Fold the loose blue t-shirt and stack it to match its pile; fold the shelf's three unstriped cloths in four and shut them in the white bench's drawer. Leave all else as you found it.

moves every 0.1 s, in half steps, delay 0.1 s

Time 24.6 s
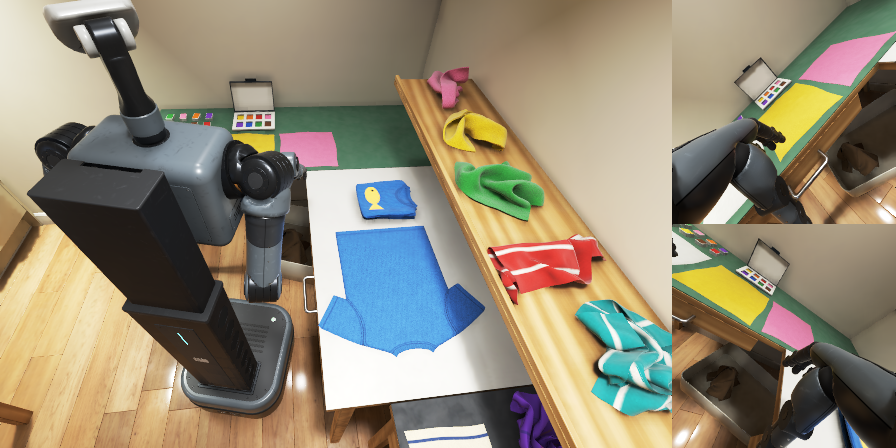C551 R468702457500600500517500599096t517487622i529606623m506607625r482607621e456684350 L389702483500600500483500401096t517513622i529394623m506393625r482393621e330687398

B504500442
L502500501 B505500437
R501500498 B505500432
B505500428
B505500424
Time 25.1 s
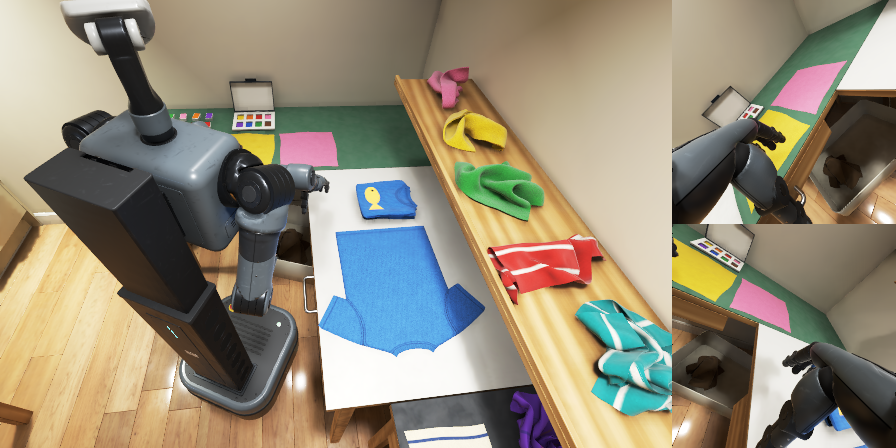C551 R487702442500600500539500592096t517487622i529606623m506607625r482607621e449684341 L416702487500600500461500408096t517513622i529394623m506393625r482393621e339687418

B506499421
L502500499 B506499419
B506499417
R500500498 B506499417
B506499418
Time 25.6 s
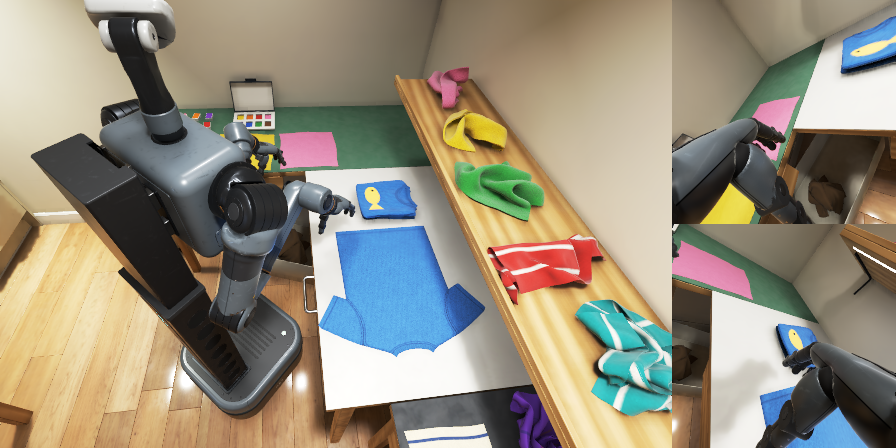C551 R505702418500600500565500576096t517487622i529606623m506607625r482607621e438684332 L451702481500600500435500424096t517513622i529394623m506393625r482393621e358687439

B506499418
B506499419
B506499421
B506500424
B506500428
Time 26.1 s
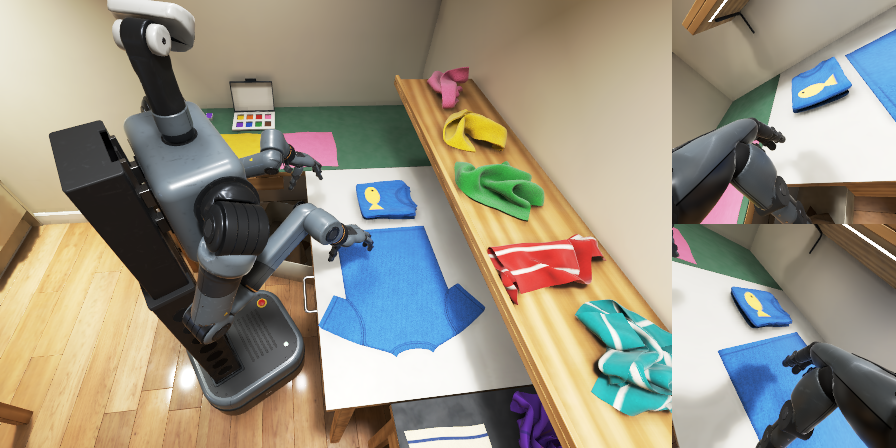C551 R515702388500600500585500552096t517487622i529606623m506607625r482607621e425684327 L483702465500600500415500448096t517513622i529394623m506393625r482393621e381687454

L498500501 B505500431
B504500435
B504500440
B504500446
R501500502 B504500452
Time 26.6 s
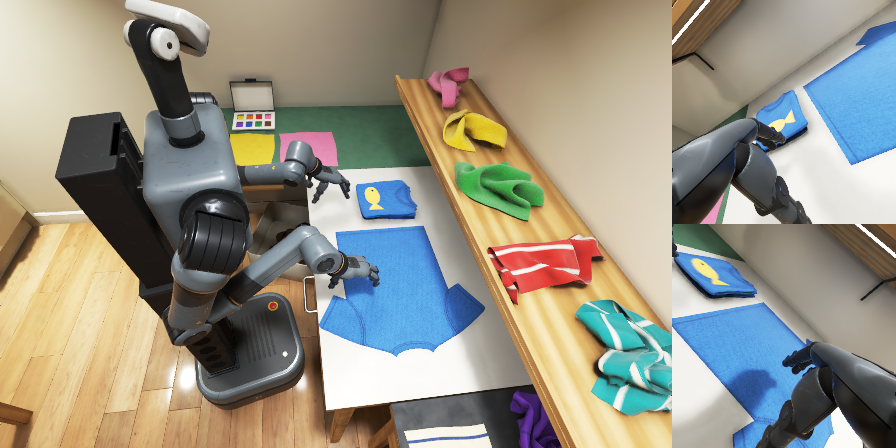C551 R516702363500600500596500529096t517487622i529606623m506607625r482607621e414684327 L504702446500600500404500471096t517513622i529394623m506393625r482393621e402687460

B503500458
B503500465
L498498501 B502500472
B501500479
L500500503 B501500486
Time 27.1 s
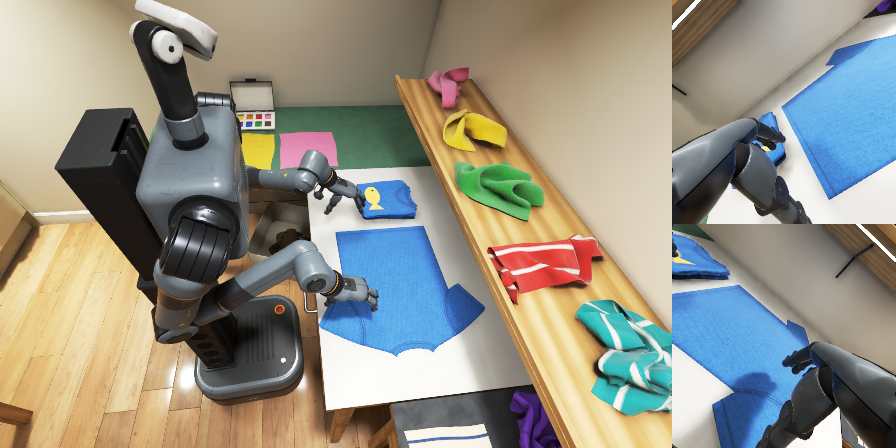C551 R514702350500600500599500515096t517487622i529606623m506607625r482607621e409684327 L513702433500600500401500485096t517513622i529394623m506393625r482393621e413687462

R500498503 B501500493
hold
hold
hold
E496501
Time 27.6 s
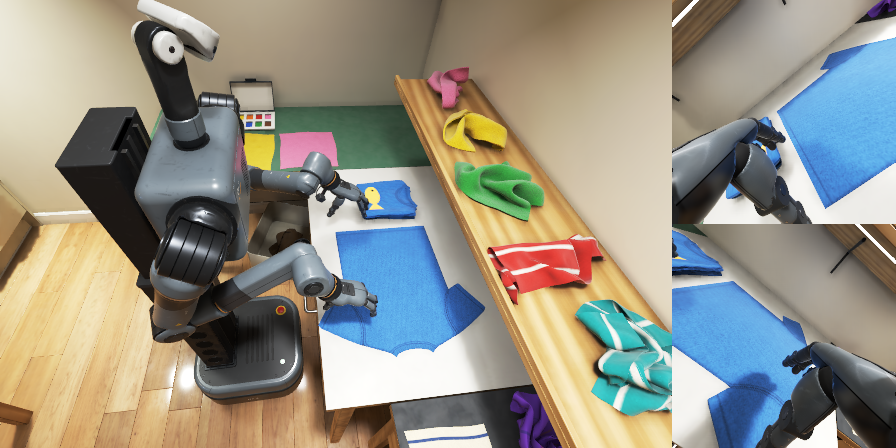C551 R513702348500600500599500513096t517487622i529606623m506607625r482607621e408684328 L515702432500600500401500487096t517513622i529394623m506393625r482393621e414687462

E477505
E446512
E412520
E387525
E377527
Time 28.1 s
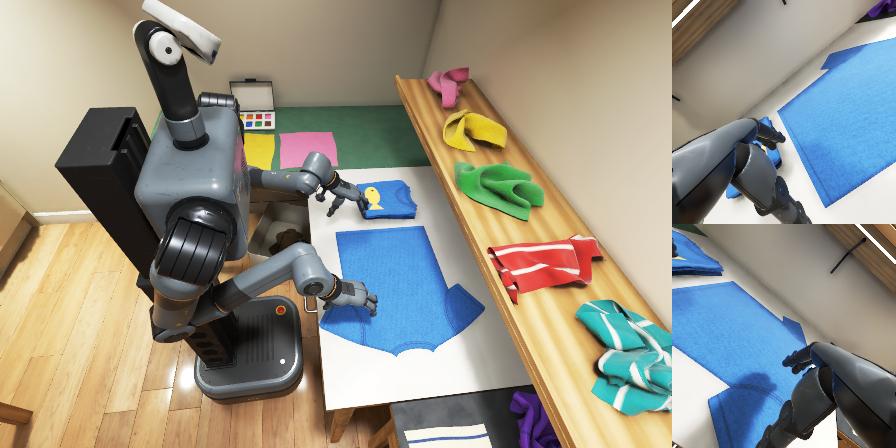C551 R513702348500600500599500513096t517487622i529606623m506607625r482607621e408684328 L515702432500600500401500486096t517513622i529394623m506393625r482393621e414687462

E385525
E409520
E444513
hold
hold
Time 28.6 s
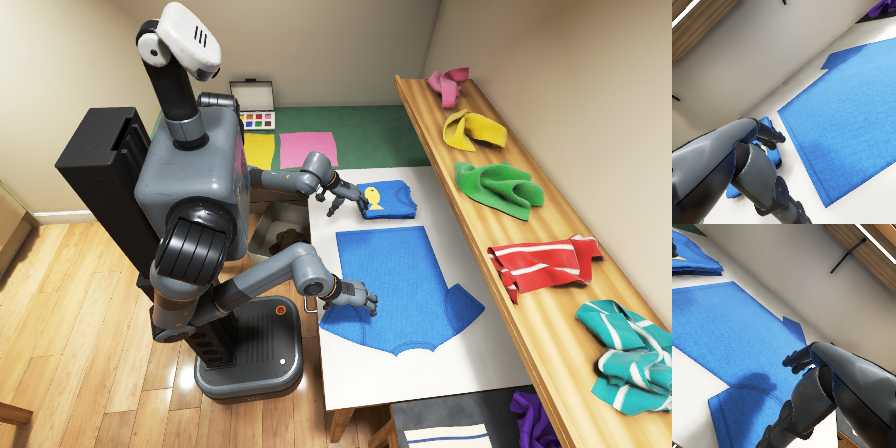C551 R513702348500600500599500514096t517487622i529606623m506607625r482607621e408684328 L515702432500600500401500486096t517513622i529394623m506393625r482393621e414687462

hold
hold
hold
hold
R498502500t500502501i500498501m500497500r500497500e497498490 L500502498t500498501i500502501m500503500r500503500
R496506500t500508502i499492501m500492500r501492500e495498479 L499506496t500492502i499508501m500508500r501508500
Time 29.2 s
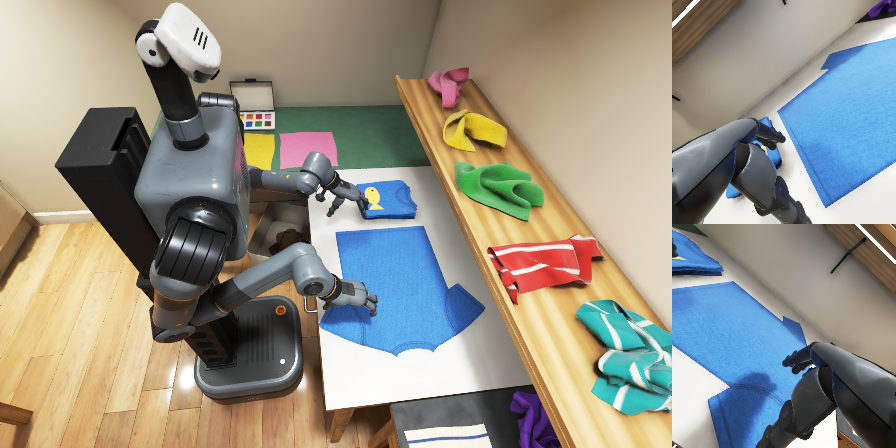C551 R513702348500600500599500513096t517488622i529606624m506607625r482606621e408684327 L515702432500600500401500486096t517512622i529394624m506394625r482394621e414687462

R494508497t500511501i499489501m500488500r501488500e495496475 L499508496t500489501i499511501m500512500r501512500
R494508499t500510501i499488500m500488500r501488500e493496475 L498510498t500489501i499512500m500512500r501512500
R496510500t500512500i499489500m500488500r501488500e493494475 L498510498t500488500i499511500m500512500r501512500
R494512499t500512500i499488500m500488500r501488500e493494475 L499512496t500488500i499512500m500512500r501512500
R492512499t500512500i499488500m500488500r501488500e491492475 L499512496t500488500i499512500m500512500r501512500
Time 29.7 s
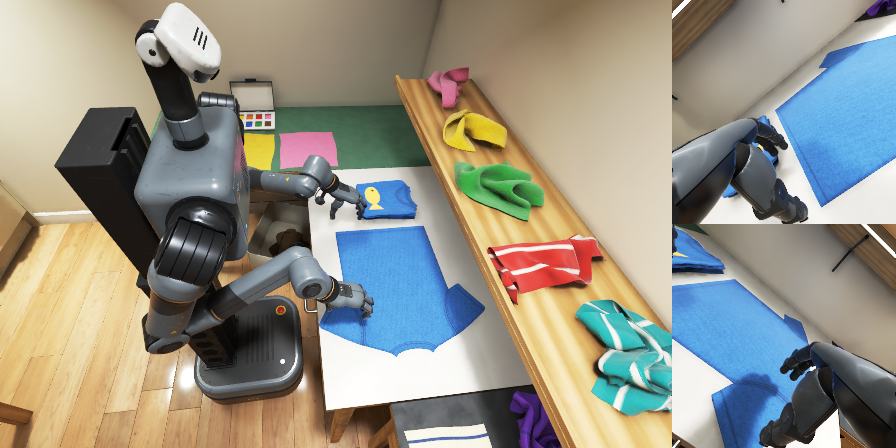C551 R512705348500600500599500513067t517505624i527587625m506588625r484588621e407683320 L514705431500600500401500486066t517495624i527413625m506412625r484412621e413687462

R492512499t500512500i499488500m500488500r501488500e491492477 L499512496t500489500i499512500m500512500r501512500
R492514499t500511500i499489500m500488500r501488500e490492485 L497512496t500489500i499512500m500512500r501512500
R492514499t500510500i500495500m500495500r500495500 L497514494t500490500i499512500m500512500r501512500
R492514499t500502500i500496500m500495500r500496500 L497514494t500491500i500505500m500505500r500505500
R492514499t500502500i500498500r500498500 L499514496t500493500i500504500m500505500r500505500
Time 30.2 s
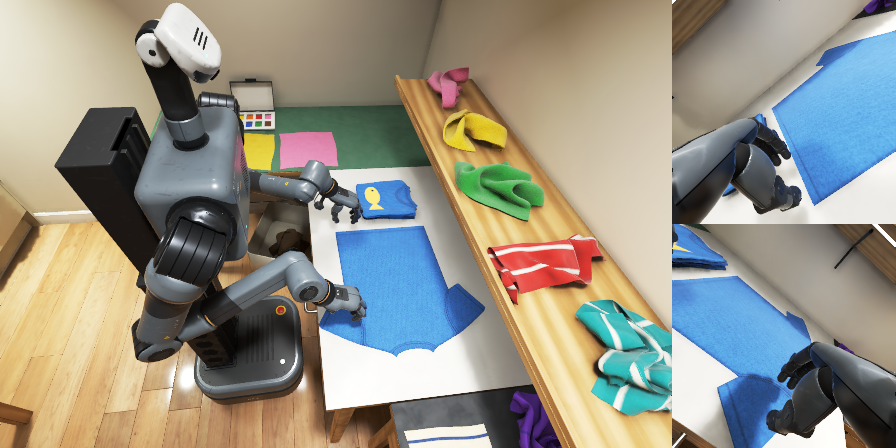C551 R509708348500600500599500513038t517519624i526574625m506575625r485574621e404681316 L514708429500600500401500487033t517479624i526430625m506429625r485429621e411687461

R492514499t500502500m500499500 L499514496t500493499i500506499m500503499
R492514499t501515497i499491498m500496499 L497514496t500499500i500502500m500502500
R492514499t500502500i500498500m500499500 L497514494t500494499i500503500m500502500
R492514499i500501500 L499514494t501484496i499508498m500505499
R492514499t499494501 L499514496t499500500i500499500m500501500
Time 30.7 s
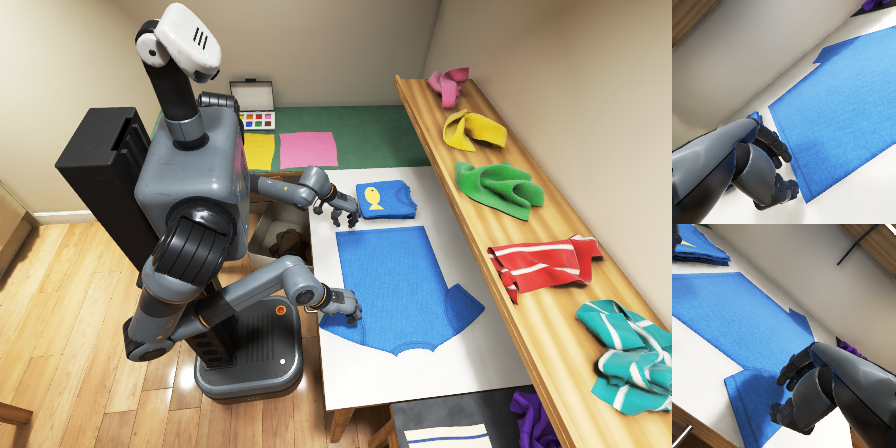C551 R507712347500600500599500513029t517524623i526569624m506571624r485572621e400679316 L513712428500600500401500486019t517470623i525435624m506433624r486432621e410687461

R492514499 L497514496t500505501m500499500
R492514499 L497514496
R492512499 L499512496
R492512499 L499512496
R494512499 L499512496
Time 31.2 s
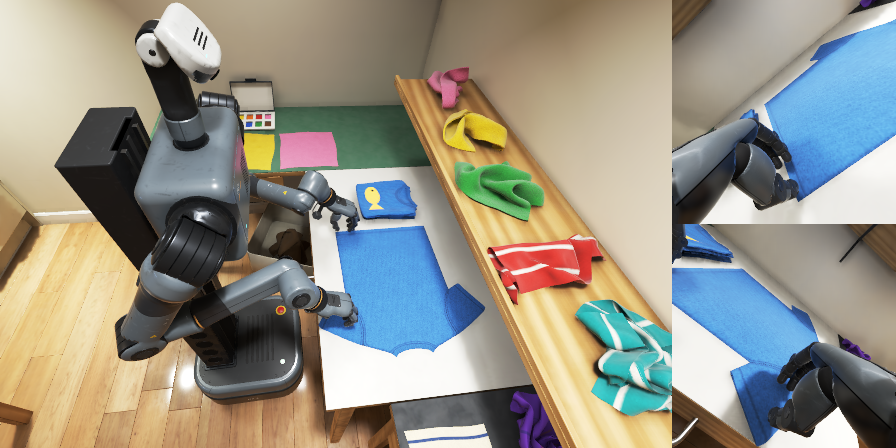C551 R505716347500600500599500513033t517521624i526572624m506572625r485572621e397677316 L512716427500600500401500486025t517474624i525432625m506432624r486432621e408687460

R494510499 L499510496
R494510499 L499510496
R496510500 L499508496
R496506500 L498506498
R498502500
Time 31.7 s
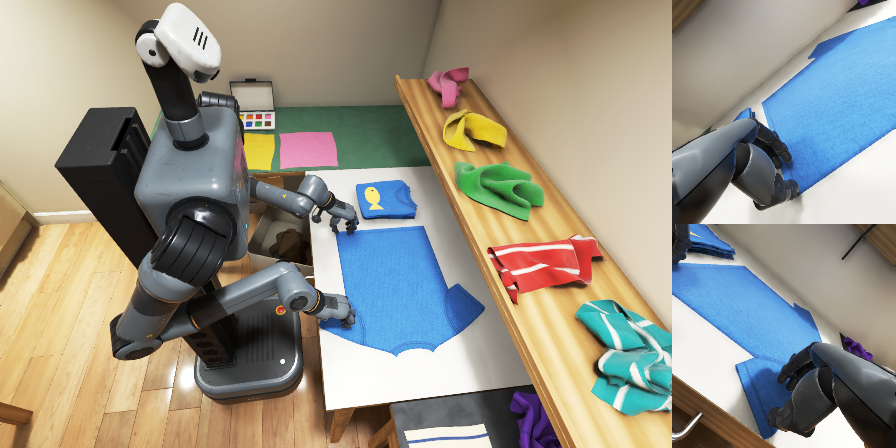C551 R504719347500600500599500513033t517521624i526572624m506572625r485572621e395675316 L512718425500600500401500486025t517474624i525432625m506432624r486432621e407687460

L500502500
hold
hold
R500502500 L500500500
R500510500 L500508500500502500500
R500518500500502500500 L500518500
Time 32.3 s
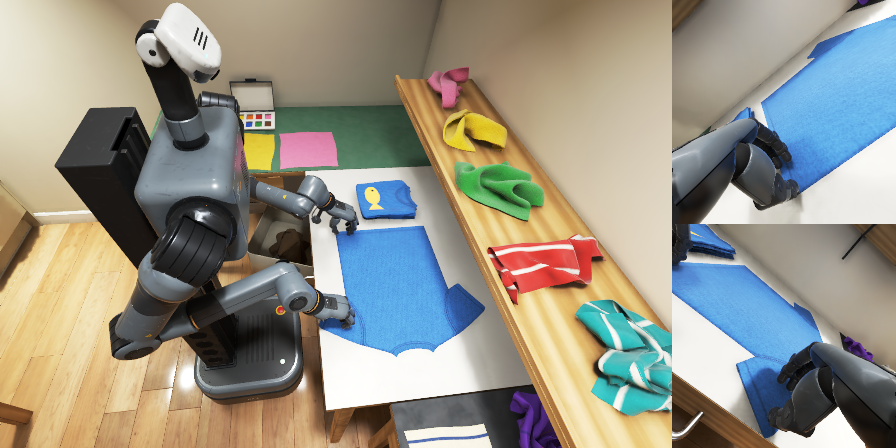C551 R504720347500600500599500513033t517521624i526572624m506572625r485572621e395675316 L512719425500600500401500487025t517474624i525432625m506432624r486432621e407686460

R500522500 L500522500
R500522502 L500522500
R500516500 L500516500
R500510500 L500510500
R500510500m500501500
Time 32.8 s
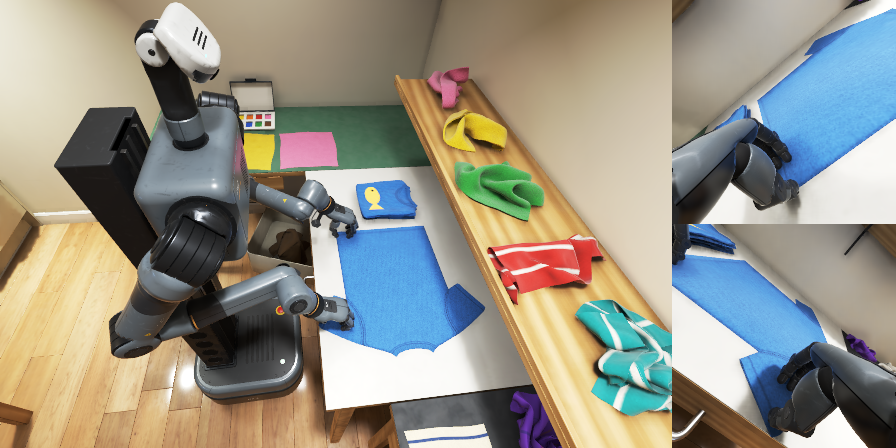C551 R504723347500600500599500512033t517521623i526572624m506572624r485572621e395675316 L512723425501600500401501487025t517474624i525433624m506432624r486432621e407686460

R500508500 Lm500499501
Li500498501
R500506500
Ri500501501 L498508500
Rm500501501
L500508500i500497500
hold
Lm500498501
hold
Rt500503500i500496500m500497500r500497500 Lt500497500i500500501m500502501r500503500
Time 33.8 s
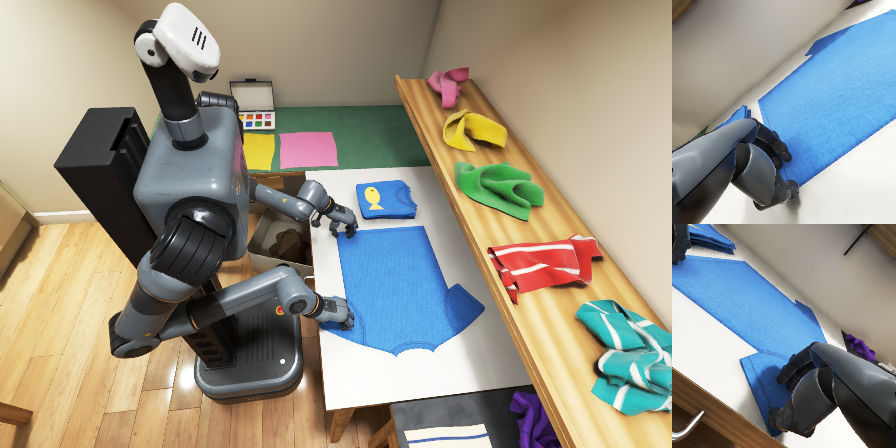C551 R504723347500600500599500512033t517521623i526571625m506572625r485572621e395675316 L512723425501600500401501487025t517474624i525432624m506432624r486432621e407686460

R502506500t500505500i499494500m500495500r500495500 Lt500495500i500503500m500504500r500505500
R504506500i499493500m500495500r500495500 L502508500i500504500m500505500r500505500
R506506501t500504500i499493499m500495500r500495500 L504508502t500495500i500505500m500505500r500505500
R504508500t500504500i499493499m500495500r500495500 L504508502t500496500m500505500r500505500
R504506500t500504500i499493500m500495500r500495500 Lt500496500i500504500m500504500r500505500
R504506500t500504500m500495500r500495500 L502508500t500496500i500504500m500504500r500505500
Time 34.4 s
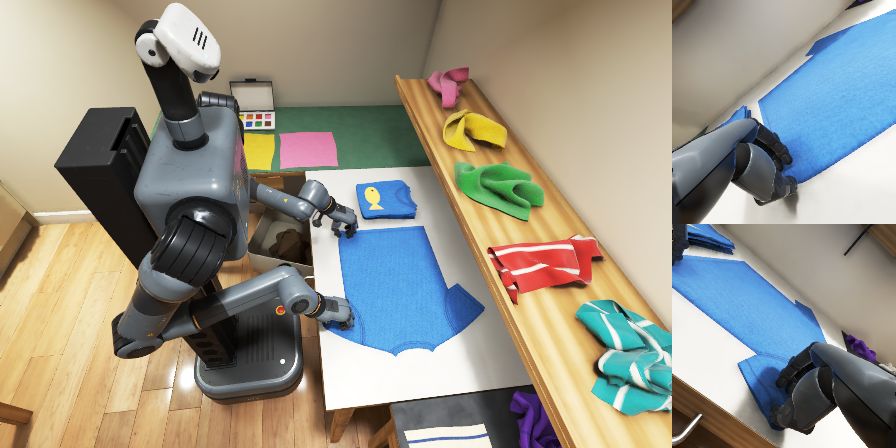C551 R505723347500600500599500513020t516526624i525563625m506564625r486564621e397676317 L513723426501600500401501487013t517468624i525438625m506439624r486440621e407687460

R506506501t500505500i499495500m500495500r500495500 L504508500t500495500i500504500m500504500r500506500
R506508501t501505500i499493499m500495500r500495500 Lt500495500i500504500m500504500r500506500
R506506501t501505500i499493500m500495500r500494500 L502508502t500495500i500504500m500504500r501506500
R504506500t501506500m500495500r501494500 L502508502t500495500i500504500m500504500r501506500
R504508500t500506500i499494499m500495500r501494500 L504508502t500494499i500505500m500504500r500505500
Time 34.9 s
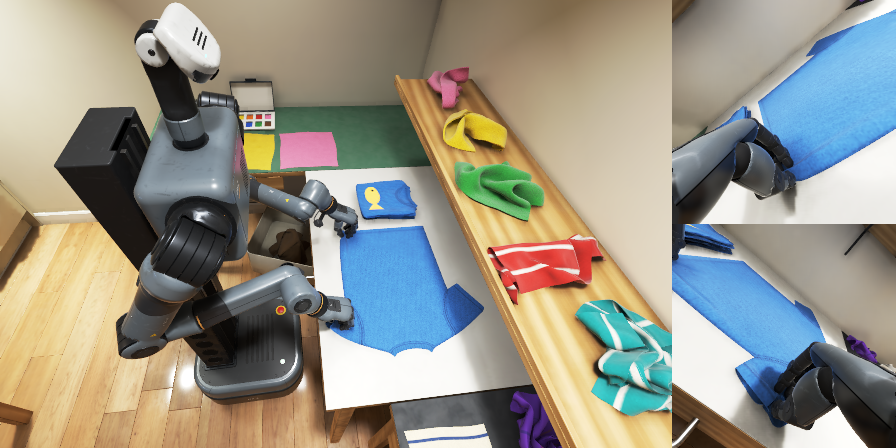C551 R507723348500600500599500513007t517532624i524554625m506557625r487557621e398678317 L514723426501600500401501487002t517463624i524443625m506445624r487448621e409687460

R504508500t500506500i499494499m500495500r501494500 Lt500493499i500505500m500504500
Rt500506500m500495500r501494500 L502508502t500496499i499505500m500504500
R502506498t500502500m500495500 Lt500497499i500502500m500505500
Rt501511497i500494498m500497499 L500508502t500494498i500503499m500501500
Rt503527490i499486494m500493496 Lt502479493i499510496m500504498
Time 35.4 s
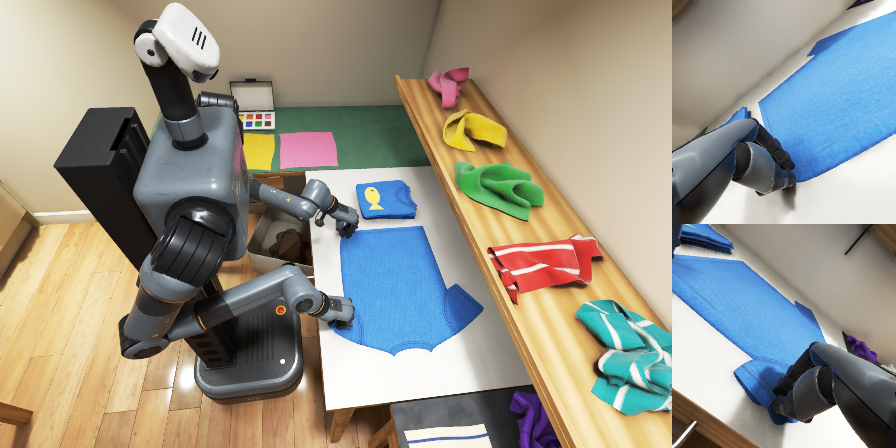C551 R507723348500600500599500512000t516534625i524550625m506550625r487548621e399678317 L515723426501600500401501487000t517464625i524447625m506450625r487452621e409687460

Rt505539481i498478489m500490494 Lt504465485i499517492m500507495
Rt506542478i498476487m500489493 Lt506457477i498523488m500510493
Lm500511494
Lm500511494
hold
R504502500 L500506500
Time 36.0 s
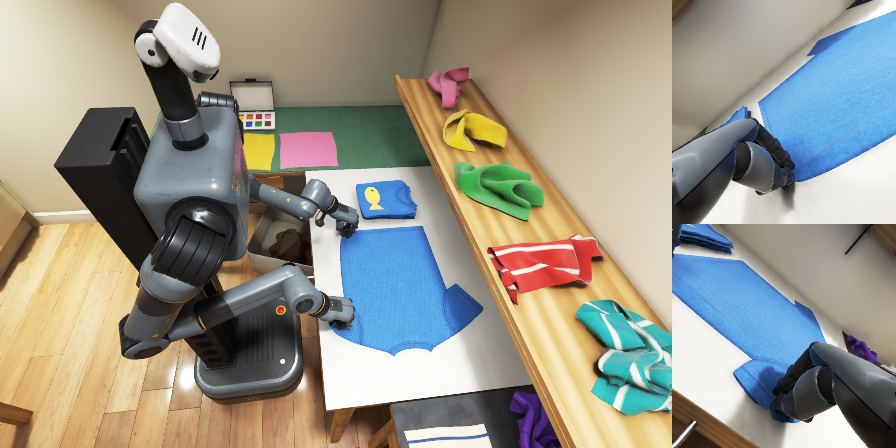C551 R507723348500600500599500513000t515538624i524550625m506550624r487548621e399678317 L515723426501600500401501487000t516461624i524447625m506449624r487452621e409687460

R508496501e510502483 L502502500
R512488501e515504480 L506498501
R514482502t507539479e515508492 L508492501
R514478502m500488494 L508488503
R514476502 L508486503
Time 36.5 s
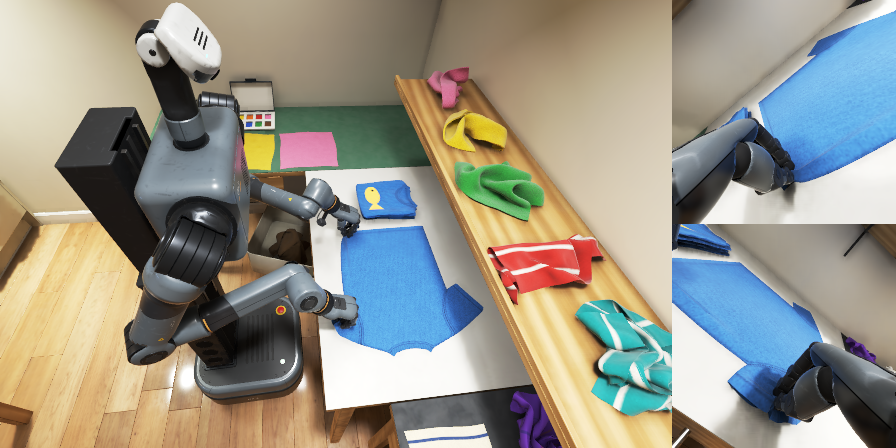C551 R510720348500600500599500513000t515538624i524550625m506551624r487548621e403680314 L516722426500600500401500487000t516460624i524447625m506448624r487452621e411687460

R516476502 L508486501
R516478502 L508488501t507461478
R512482501500498500500 L508490501502498500500
R510486501 L506492501
R506490501 L504494500500500500500
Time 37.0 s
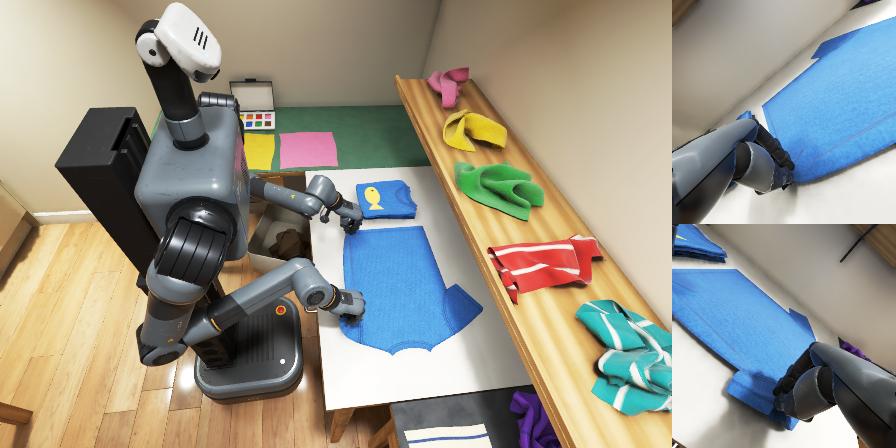C551 R514714349500600500599500514000t515538624i524550625m506551625r487548621e408682315 L518718426500600501401500487000t516459624i524447625m506448624r487452621e414688459

hold
hold
hold
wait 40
R510492501500500502500 L502498500500500502500
R520484502500500504500 L506494501499500506500
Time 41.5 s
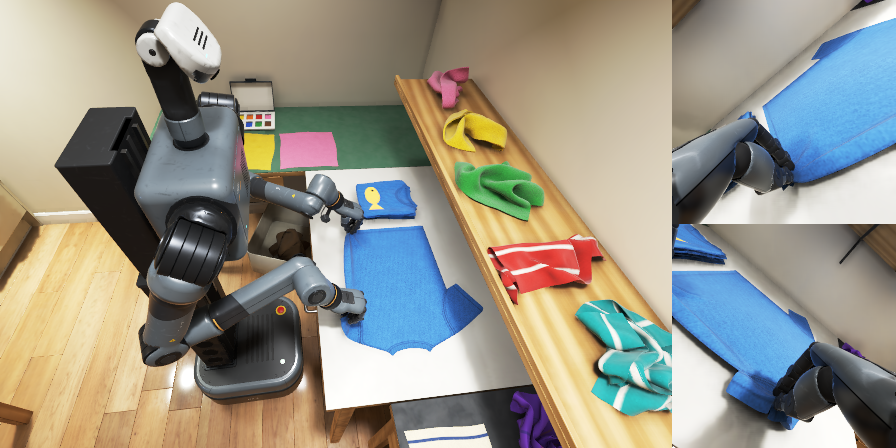C551 R515713349499600500599501514000t515538624i524550625m506551625r487548621e410683315 L519718426499600500401499487000t516459624i524447625m506448624r487452621e414688459

R524480503499500506500 L508494501499500506500
R526478503499500508500e555518493 L510492501499500506500
R530476504499500508500e564518490 L510492501499500508500
R532478504499500508500e568514488 L512492501499500510500
R534480504499500510500e567512494 L512494501499500510500
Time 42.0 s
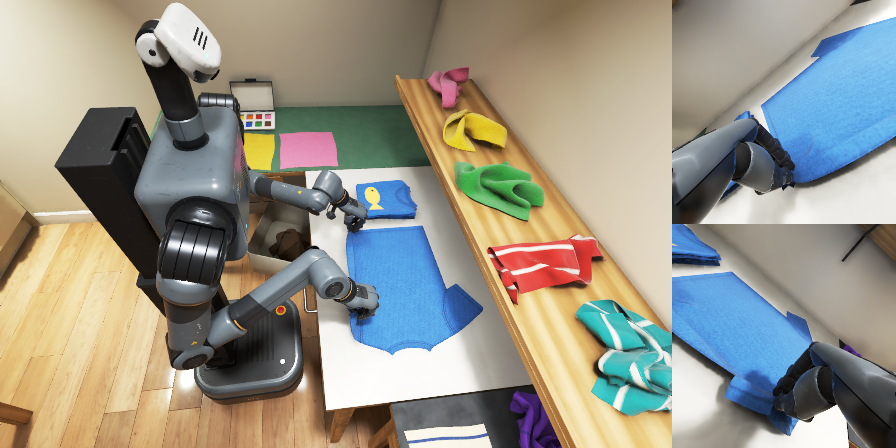C551 R522707350493600499599507513000t515538624i524550625m506551625r487548621e425688314 L521716427492600499401492487000t516459624i524447625m506448624r487452621e421689458

R536480504499500510500 L512494501499500510500
R538482505499500510500 L514494504499500510500
R538486505499500510500 L514494504499500510500
R540490505499500510500 L514496502499500510500
R540494505499500510500 L514498502499500510500
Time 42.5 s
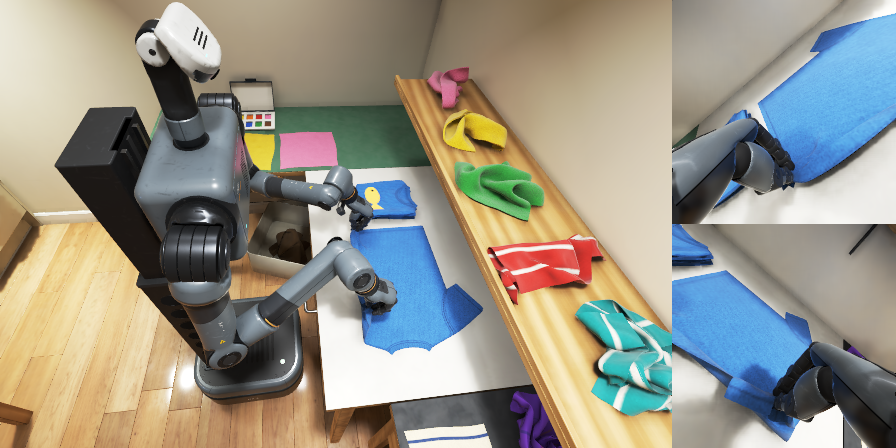C551 R532703351483599498598517513000t515538624i524550625m506551625r487548621e443690317 L524715427482598497402482487000t515459624i524447625m506448625r487452621e429689457

R542498505499500510500e565494498 L516500502499500510500
R542504505499500510500e565490484 L514502502499500510500
R542510503499500510500e558488491 L516504502501500510500
R542512503499500510500 L516504502501500510500
R544516505499500510500 L514506502499500512500
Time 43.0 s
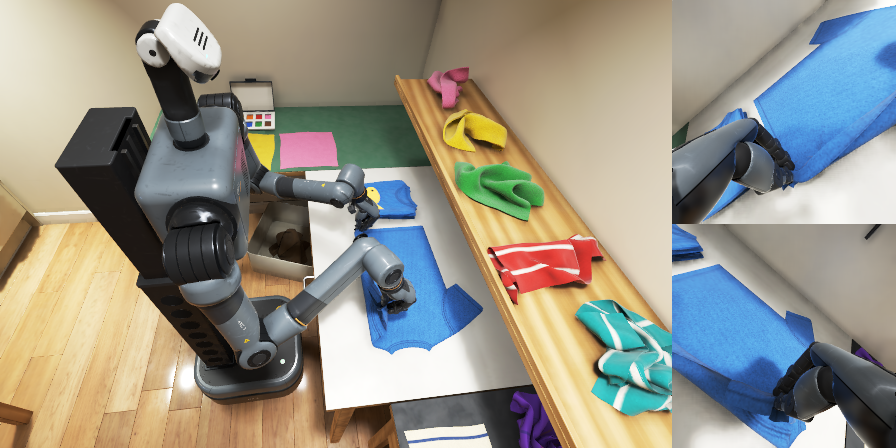C551 R544705352473596496595528513000t515538624i524549625m506551625r487548621e459688317 L528715428473596497405472487000t515459624i524447625m506448625r487452621e437689455

R541520507499500510500 L514508502499500510500
R537520507499500510500 L514508502499500510500
R534520504499500508500 L514506502499500510500
R532522504499500506500 L512506501499500508500
R530522504499500506500 L510508503499500506500
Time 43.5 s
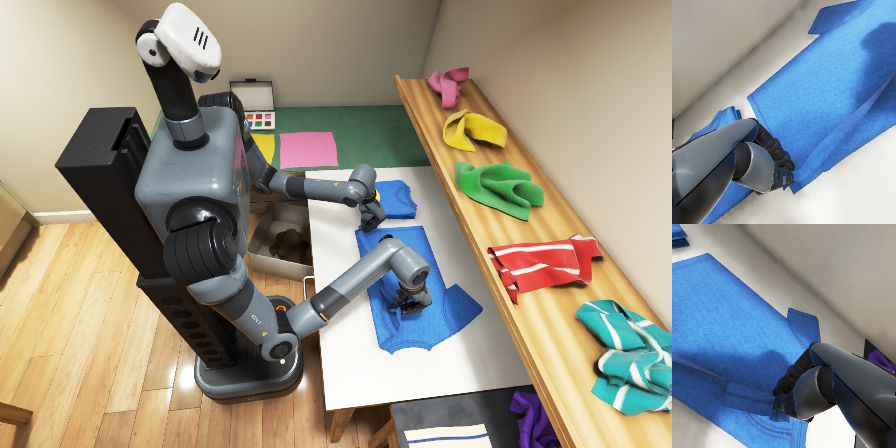C551 R554710354464593495592537512000t515538624i524549625m506551625r487548621e470684320 L531717428463593495408463488000t515458624i524447625m506448625r487452621e444688454

R526522503499500506500 L508508503499500506500
R522522503500500504500 L506508501500500504500
R518522500500502502500 L506508501500500504500e511496507
R516520502500500502500 L506508501500500504500e512494516
R514520502500500504500 L504508502e510492515
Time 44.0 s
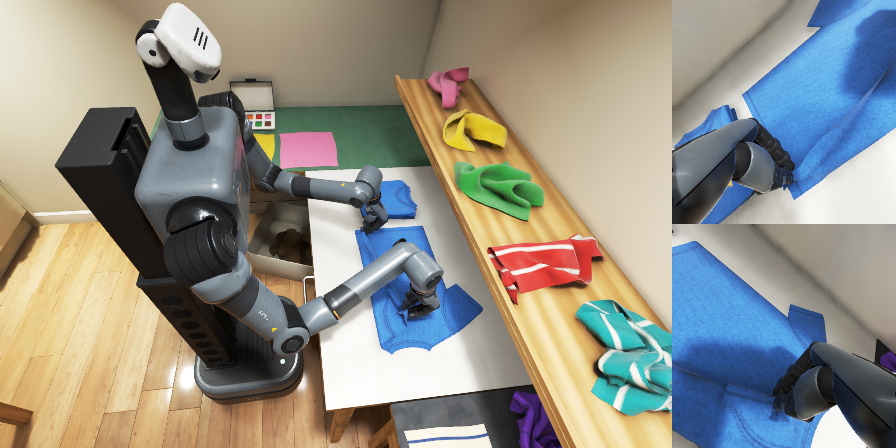C551 R560716354459591494590541512000t515538624i524549625m506551625r487548621e476682322 L533720428459591495410459488000t515458624i524447625m506448625r487452621e448686455

R512518501 L504506500500500502500e508494513
R506512501 L502504500e507496509
hold
hold
hold
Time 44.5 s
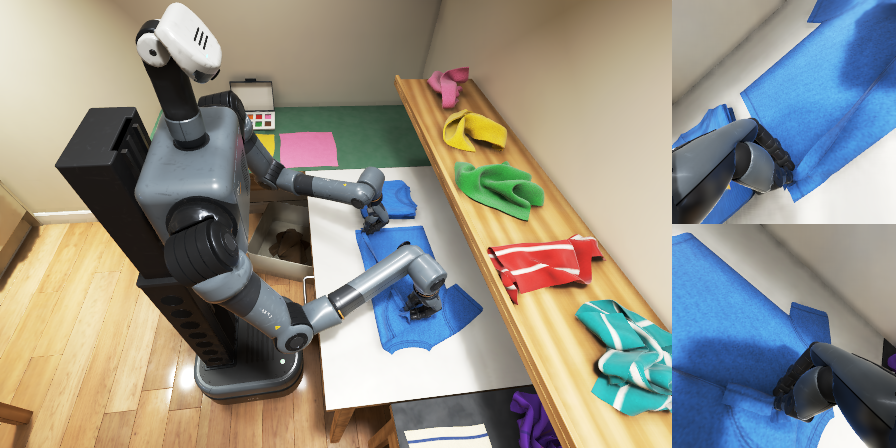C551 R561719355459591494590542512000t515538624i524549625m506551625r487548621e477681323 L534721428458591495410458488000t515458624i524447625m506448625r487452621e449686457

hold
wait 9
R502500500t507537481i498478489m500489494r500501500 L502500500t507464480i498521489m500511494r500499500
R504500500t504522490i499491496m500498497r499507500 Lt504480490i499510495m500503497r499493500
R504498500t502501498i501508500m500510500r498517502 L504498500t502502498i501493499m500492499r498483502
R504498500t502490500i501515500m500512500r499517500 L506498501t501514500i501485500m500487500r498483500
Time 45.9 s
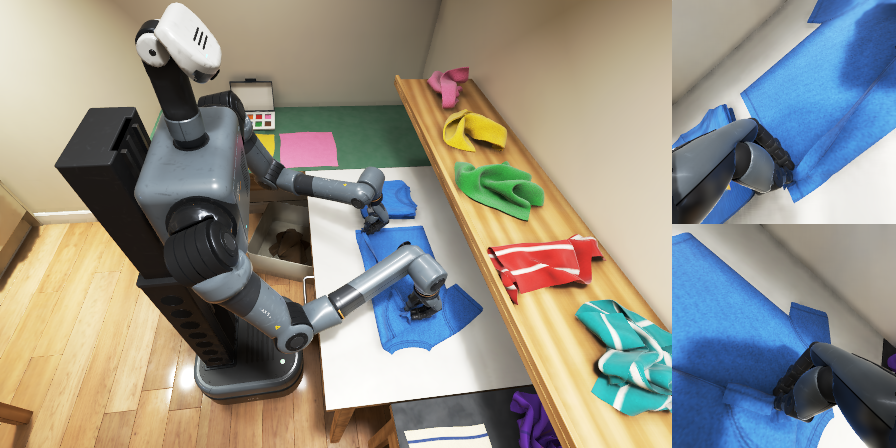C551 R562719355459591494590542512000t515539623i524552625m506554624r487555622e478681323 L534720428458591495410458488000t516458623i524446624m506445624r487445622e449685457

R506500501t502487500i502517500m500514500 L506498501t502516501m500487501
R506500501t501487501i501513499 L504498500m500492501
R504498500t500495500i500505500m500504500 L504498500t500505500i500498500m500498500
R504500500i500499500 L504498500i500501500
R502500500
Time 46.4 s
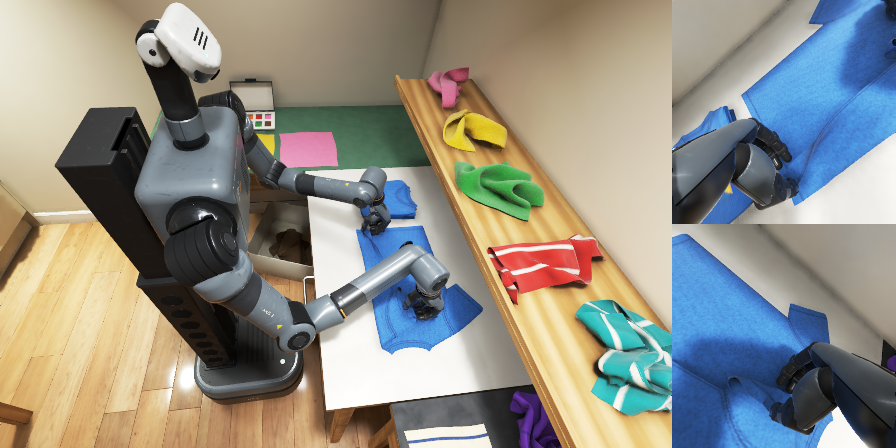C551 R563719355459591494590542512023t517527623i525567625m506567624r486566621e479681323 L536720429458591495410458488023t517473623i525433625m506433625r486434621e450685457

hold
hold
hold
R506492501500500498500 L506492501500500498500
R512486501501500494500 L512486501501500494500
R516482502501500490500 L516480502501500490500
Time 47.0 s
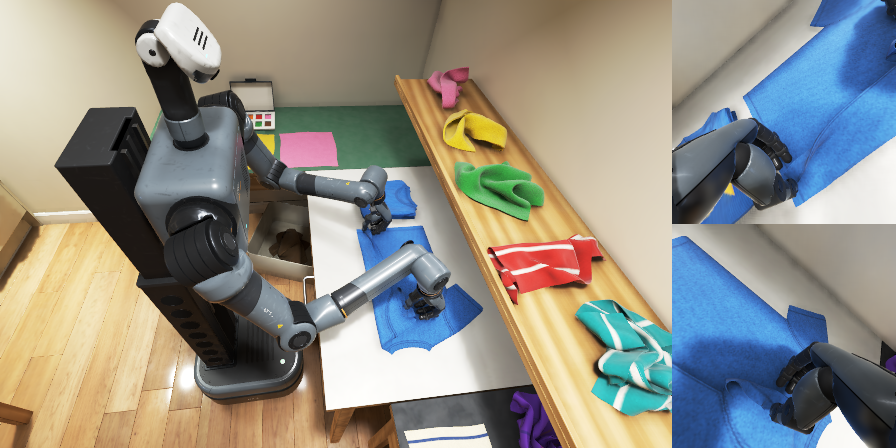C551 R565717355461592495591540512022t517527623i525566625m506566624r486566621e479680323 L537719429460592495409460488022t517473623i525434625m506434624r486434621e451685457

R518480502501500488500 L518478502501500488500
R520478502502500486500 L520478502502500486500
R522478503502500486500 L524480503502500484500
R524480503502500486500 L528480503502500484500
R526482503502500484500 L530480504500500484500
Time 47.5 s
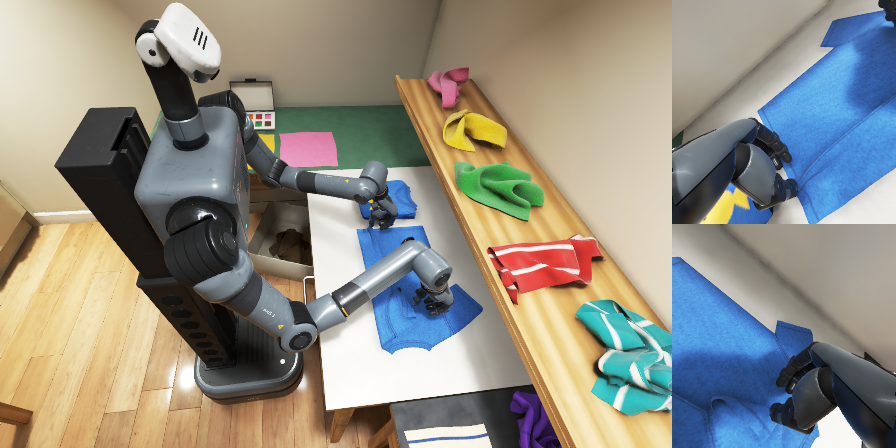C551 R571712356472596496595528513022t517527623i525566625m506566624r486566621e480680323 L544713430473596497405472488022t517473623i525434625m506434624r486434621e452684458

R526486503502500482500 L530482504500498484500
R524486503502500484500 L528484503502500484500
R522488503502500486500 L528486503502500484500
R520490502502500486500 L528488503502500486500
R518494502501500488500 L524492503501500490500
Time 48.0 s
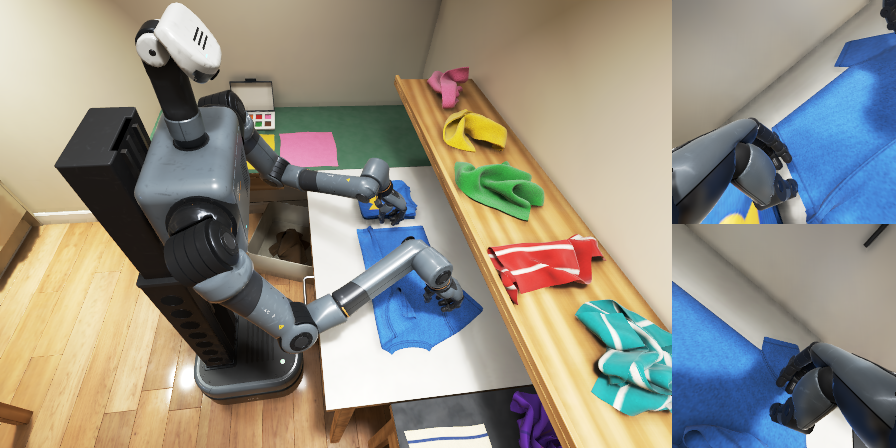C551 R578708357486599498598514513022t517527623i525566625m506566624r486566621e480680322 L552709431487599498402487487022t517473623i525434625m506434624r486434621e454683459

R516496502501500490500 L518494502501500490500
R508498501501500494500 L510496501
hold
hold
hold
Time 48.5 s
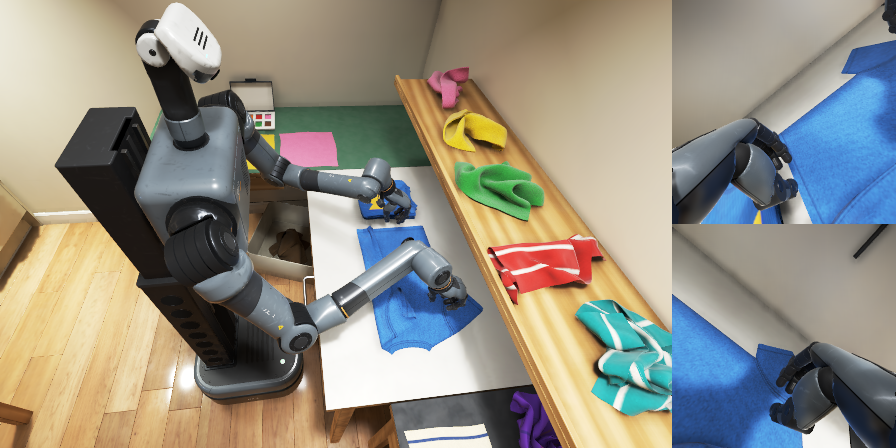C551 R580708357491600499599509513022t517527623i525566625m506566624r486566621e480680322 L555708431491600498401491487022t517473623i525434625m506434624r486434621e454683459

R484500502500500498500 L488500497
R468500502 L474502495500500498500
R457502503500500498500 L464504496500500496500
R451504502500500496500 L462504495500500496500
R449506502500500496500 L461506493500500496500
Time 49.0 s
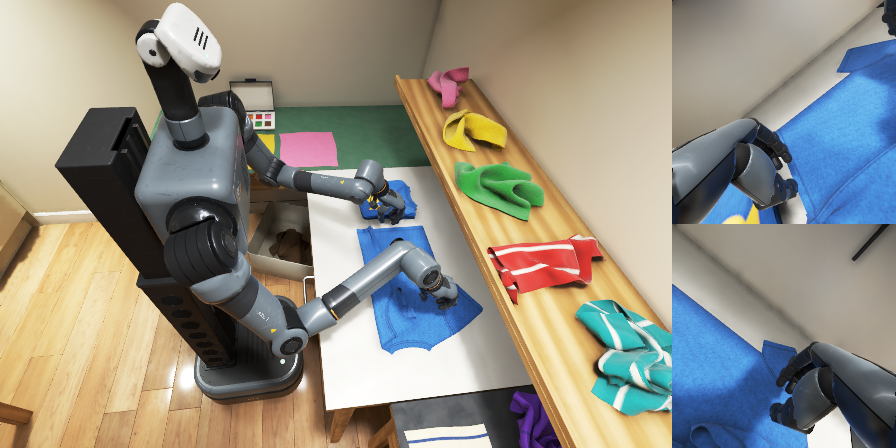C551 R571708358494600499599506513022t517527623i525566625m506566624r486566621e472684320 L548709430493600499401493487022t517473623i525434625m506434624r486434621e447685460

R449508502500500496500 L459510493500500496500
R449512502500500496500 L458514495500500496500
R449514502500500496500 L460518495500500496500
R450516500500500496500 L463520493500500496500
R454518498500500496500 L465520494500500496500
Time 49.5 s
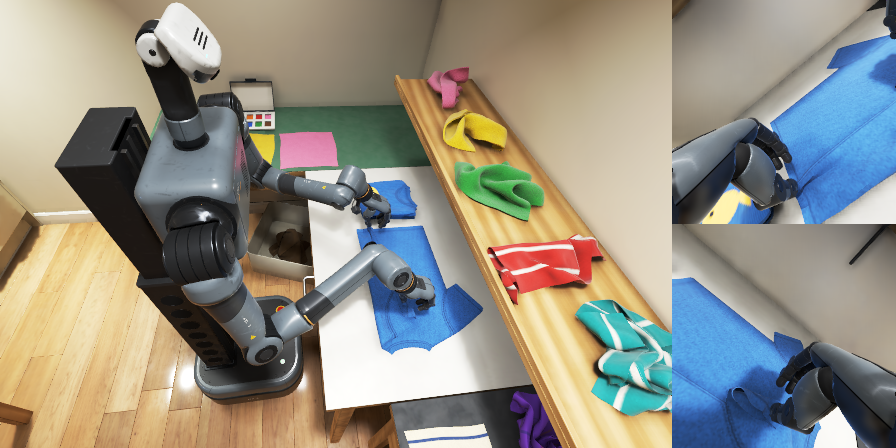C551 R557712358498600500599502513022t517527623i525566625m506566624r486566621e457688318 L538713428498600499401498487022t517473623i525434625m506434624r486434621e435688461

R458518497 L466520496
R462520497500500498500 L470522496500500498500
R468526498 L476524497e471498508
R474530497 L478528497e477498509
R480530498 L484526498
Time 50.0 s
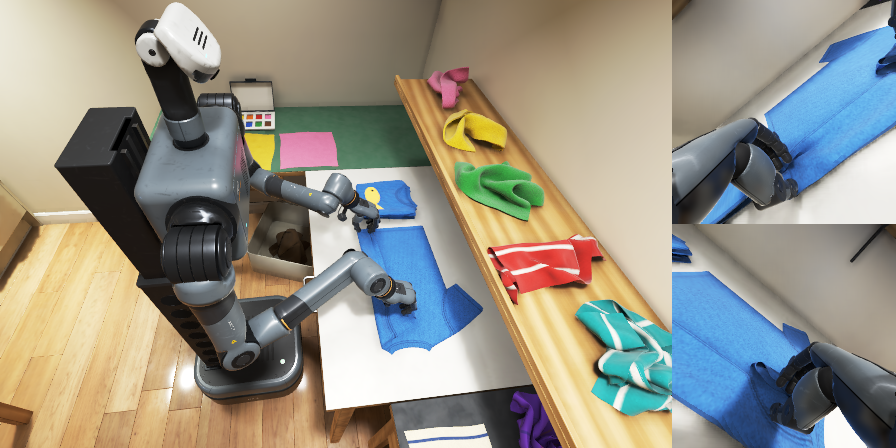C551 R548718357500600500599500513022t517527623i525566625m506566624r486566621e445690315 L530719427500600500401500487022t517473623i525434625m506434624r486434621e426688462

R484528498 L488522499
R490518499 L494512499
hold
hold
hold
R506500501 L500502500
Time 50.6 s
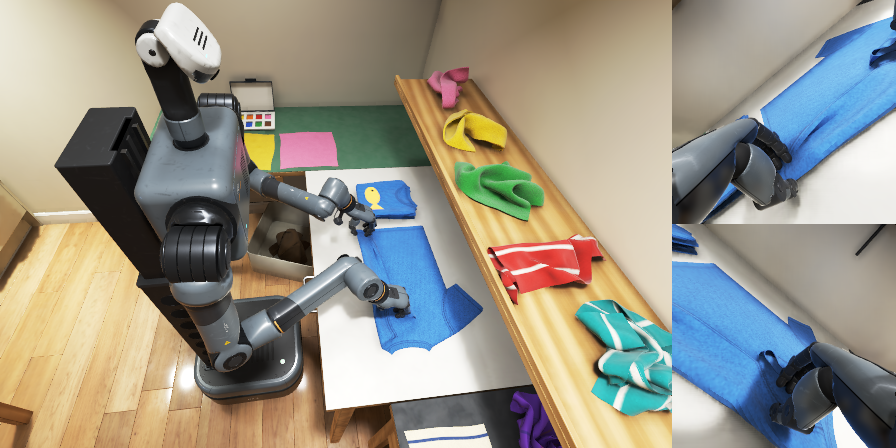C551 R546722357500600500599500513022t517527623i525566625m506566624r486566621e442690315 L529722427500600500401500487022t517473623i525434625m506434624r486434621e424688462

R514500502 L502502500
R520500502 L506502501
R522500503 L510502501
R524500501 L512500501m500500501
R528500502 L514500504
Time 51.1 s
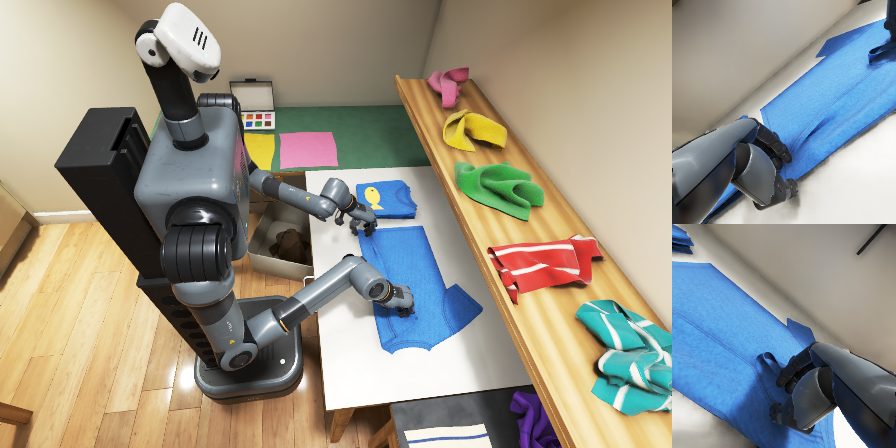C551 R550722357500600500599500513022t517527623i525566625m506566624r486566621e447690316 L530722427500600500401500487021t517473623i525435625m506435624r486434621e425688462

R530498502 L518502504m500499501
R532500502 L520502502
R534500502 L522502503i500499500
R538500503 L526502503
R540500503e536492501 L530502504m500498501
